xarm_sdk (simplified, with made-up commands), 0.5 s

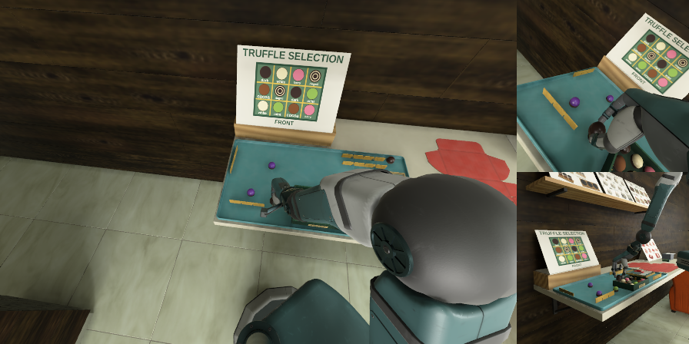R 209 461 101, -11 7 -99, 51 86 0, 12, tips 15 28 124, 16 66 125, 7 44 65. Base. Head 55 58. Camera -20 229 797, 30 43 -85, 82 -57 0
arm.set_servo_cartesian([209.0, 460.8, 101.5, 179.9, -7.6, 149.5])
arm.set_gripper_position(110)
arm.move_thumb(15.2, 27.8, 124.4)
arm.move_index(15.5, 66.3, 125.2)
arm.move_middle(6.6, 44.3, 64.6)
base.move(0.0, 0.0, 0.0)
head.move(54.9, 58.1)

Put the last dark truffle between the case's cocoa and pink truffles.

arm.set_servo_cartesian([316.2, 389.7, 92.9, 179.9, -7.2, 134.4])
arm.set_gripper_position(0)
arm.move_thumb(16.0, 34.0, 122.3)
arm.move_index(16.1, 60.2, 124.4)
arm.move_middle(6.6, 44.4, 64.7)
head.move(54.8, 58.1)
